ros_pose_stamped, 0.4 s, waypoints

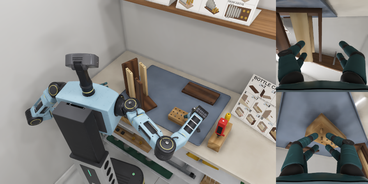R 300 -519 88, 44 25 -87, -49 87 0, 18, tips 19 -17 131, 19 17 131, -19 17 131, -19 -17 131. L 362 89 118, 81 -59 0, 59 81 0, 86, tips 19 51 131, 19 -51 131, -19 -51 131, -19 51 131. Base. Camera -655 -645 1291, 63 32 -71, 37 -92 -8
right_pose: {position: {x: 0.2999, y: -0.5186, z: 0.0884}, orientation: {x: -0.245, y: 0.934, z: 0.066, w: 0.251}}
right_gripper: {position: 0.0178}
right_thumb: {thumb_x: 0.0186, thumb_y: -0.0168, thumb_z: 0.1310}
right_index: {index_x: 0.0186, index_y: 0.0172, index_z: 0.1313}
right_middle: {middle_x: -0.0186, middle_y: 0.0169, middle_z: 0.1312}
right_ring: {ring_x: -0.0186, ring_y: -0.0169, ring_z: 0.1312}
left_pose: {position: {x: 0.3619, y: 0.0887, z: 0.1178}, orientation: {x: 0.220, y: 0.672, z: -0.220, w: 0.672}}
left_gripper: {position: 0.0861}
left_thumb: {thumb_x: 0.0187, thumb_y: 0.0511, thumb_z: 0.1313}
left_index: {index_x: 0.0186, index_y: -0.0512, index_z: 0.1313}
left_middle: {middle_x: -0.0186, middle_y: -0.0513, middle_z: 0.1313}
left_ring: {ring_x: -0.0186, ring_y: 0.0509, ring_z: 0.1311}
base: {forward: 0.0000, left: 0.0000, turn_left: 0.000}

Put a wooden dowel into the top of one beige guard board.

right_pose: {position: {x: 0.3017, y: -0.5195, z: 0.0884}, orientation: {x: -0.243, y: 0.935, z: 0.067, w: 0.249}}
right_gripper: {position: 0.0173}
right_thumb: {thumb_x: 0.0186, thumb_y: -0.0172, thumb_z: 0.1317}
right_index: {index_x: 0.0186, index_y: 0.0170, index_z: 0.1315}
right_middle: {middle_x: -0.0186, middle_y: 0.0172, middle_z: 0.1313}
right_ring: {ring_x: -0.0186, ring_y: -0.0168, ring_z: 0.1314}
left_pose: {position: {x: 0.3634, y: 0.0886, z: 0.1177}, orientation: {x: 0.223, y: 0.672, z: -0.220, w: 0.671}}
left_gripper: {position: 0.0864}
left_thumb: {thumb_x: 0.0187, thumb_y: 0.0516, thumb_z: 0.1316}
left_index: {index_x: 0.0186, index_y: -0.0516, index_z: 0.1312}
left_middle: {middle_x: -0.0186, middle_y: -0.0520, middle_z: 0.1312}
left_ring: {ring_x: -0.0186, ring_y: 0.0509, ring_z: 0.1310}
base: {forward: -0.0001, left: -0.0006, turn_left: 0.000}
